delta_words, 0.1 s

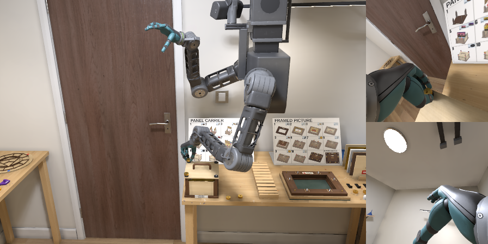R -125 158 1530, -61 34 -71, -48 -88 -1, 96, tips 15 -12 123, 21 106 124, 4 106 125, -13 107 122. L 12 844 1664, -2 100 0, 70 1 -72, 14, tips 16 -34 123, 24 -61 125, 6 -64 124, -10 -41 58. Base. Camera 992, -1 35 94, 100 3 0

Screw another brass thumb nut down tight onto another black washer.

R right 0t500500500 L down 2 cw 27 tipright 1 close 14t500483494i498508498m500508498r500499499 B500500500
